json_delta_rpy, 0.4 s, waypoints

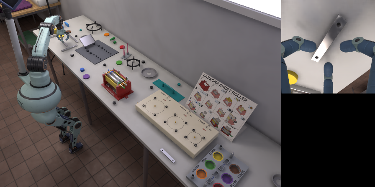R 452 509 36, 1 0 -100, -100 9 -1, 46, tips 0 -31 132, 27 15 133, -26 16 132. Base. Camera -454 -1532 1250, 52 51 -69, 70 -71 0

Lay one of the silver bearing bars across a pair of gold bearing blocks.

{"arm": {"position": {"x": -2.8, "y": 1.2, "z": -38.5}, "rotation": {"roll": 0.0, "pitch": 0.0, "yaw": -0.5}, "thumb": {"thumb_x": 0.0, "thumb_y": 0.1, "thumb_z": 0.0}, "index": {"index_x": 0.3, "index_y": 0.0, "index_z": -0.5}, "middle": {"middle_x": -0.2, "middle_y": 0.2, "middle_z": 0.1}}, "base": {"forward": -0.1, "left": 0.2, "turn_left": 0.0}}
